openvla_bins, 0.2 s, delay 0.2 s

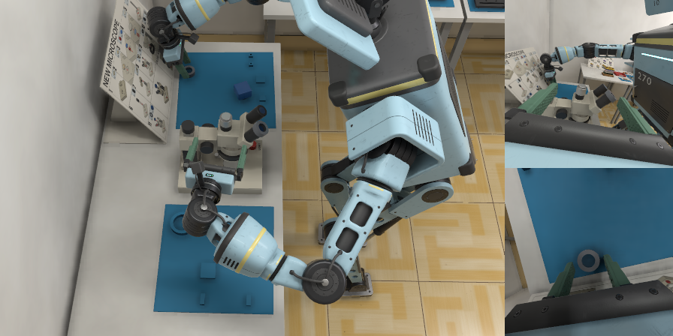R -215 -326 2070, 30 53 80, -1 84 -55, 54. L -80 -51 1560, 18 -78 60, 98 16 -9, 110. Base. Camera 1585, 1 -55 -84

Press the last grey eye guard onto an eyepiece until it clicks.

128 128 128 128 128 128 125 128 128 128 128 128 128 255 128 128 128
